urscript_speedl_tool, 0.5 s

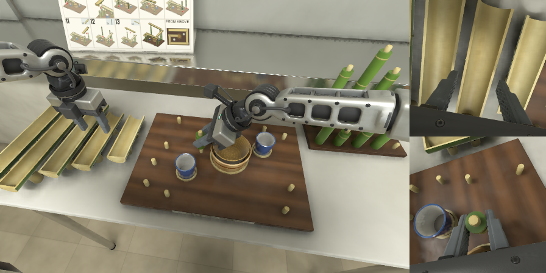R -13 432 336, -62 77 15, 23 0 97, 25. L -310 426 373, 0 100 0, 99 0 -14, 58. Base. Head 8 52. Camera 511, 0 78 62, 100 0 0

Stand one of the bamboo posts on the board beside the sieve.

speedl(in_tool([-0.018, 0.000, 0.017, 0.00, 0.00, 0.00]), a=5) # right
rq_move(205) # right
speedl(in_tool([0.000, 0.000, 0.000, 0.00, 0.00, 0.00]), a=5) # left
rq_move(121) # left
set_base([0.000, 0.000, 0.000])
set_head([0.00, 0.00])
